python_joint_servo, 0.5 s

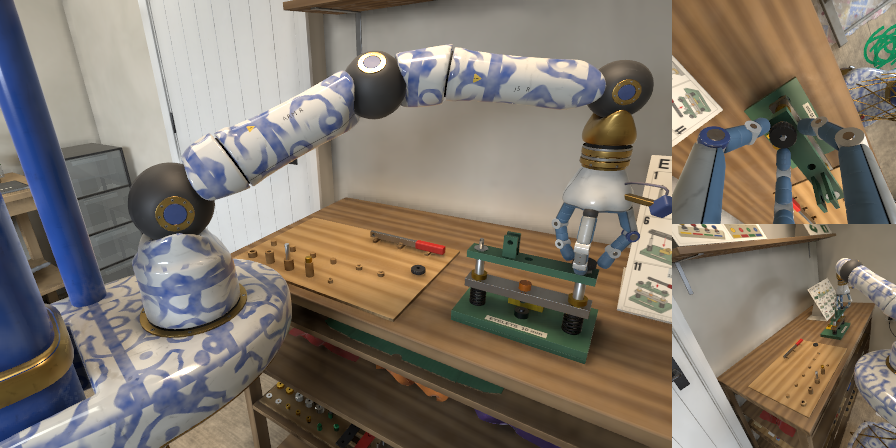R joints 16 63 -56 54 48 82 172, 541 -378 157, 0 0 -100, -64 77 0, 37, tips 0 -27 147, 22 13 146, -24 13 147. Torso joints 534. Base. Camera -104 -559 464, 59 72 -38, 76 -65 -6
arm.servo_j([0.283, 1.102, -0.978, 0.936, 0.843, 1.435, 2.995])
arm.gripper.move(0.037)
arm.move_thumb(0.000, -0.027, 0.147)
arm.move_index(0.022, 0.013, 0.146)
arm.move_middle(-0.024, 0.013, 0.147)
torso.move(0.534)
base.move(0.000, 0.000, 0.000)

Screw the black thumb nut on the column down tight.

arm.servo_j([0.330, 1.043, -0.822, 0.936, 0.702, 1.390, 2.107])
arm.gripper.move(0.038)
arm.move_thumb(0.000, -0.026, 0.146)
arm.move_index(0.023, 0.014, 0.147)
arm.move_middle(-0.023, 0.012, 0.147)
